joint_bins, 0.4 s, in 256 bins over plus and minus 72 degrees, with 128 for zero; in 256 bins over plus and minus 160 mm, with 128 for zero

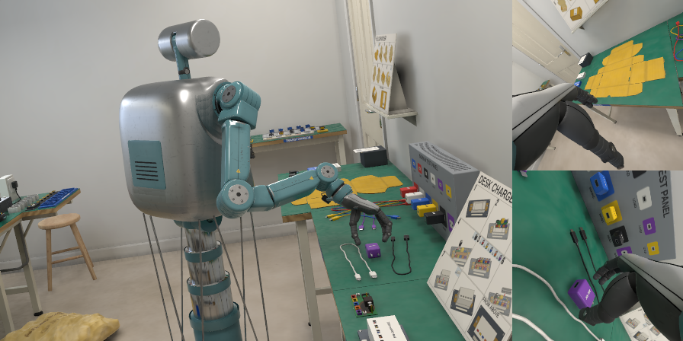R joints -31 13 34 122 -9 -71 22, 178 -555 847, -30 -30 -91, 69 -72 0, 60, tips 15 9 124, 24 84 126, 7 85 125. L joints 14 6 -19 143 -4 -115 18, 375 165 1015, 0 0 -100, -100 0 0, 96, tips 15 12 123, 21 -106 124, 4 -106 125. Torso joints 378. Base. Camera -1151 -1555 1424, 67 72 -20, 70 -69 -15

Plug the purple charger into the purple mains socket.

130 126 126 120 125 134 130 122 128 132 128 128 122 128 128 123 128 128 128 128 128 128 128 128 255 128 128 128 128 128 128 128 128 128 128 128 128 128
